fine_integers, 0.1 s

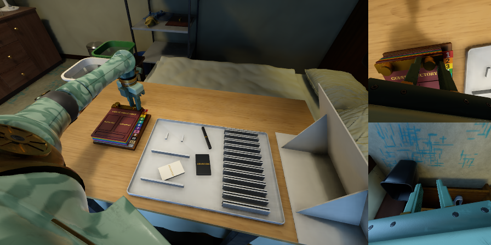R 23 -442 456, 10 -41 -91, 79 59 -18, 30. L 456 599 858, 0 0 -100, 10 -100 0, 34. Base. Head 39 46. Camera 134 51 1360, 54 44 -72, 63 -78 0
2299,-44242,45565,12145,25496,-4882,2981,45577,59907,85810,31378,1514,-13,3412,0,0,0,6811,8018

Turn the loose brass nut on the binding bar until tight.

2297,-44249,45565,12144,25496,-4883,2981,45601,59917,85765,30411,7872,-17,3412,-2,2,0,6793,8027
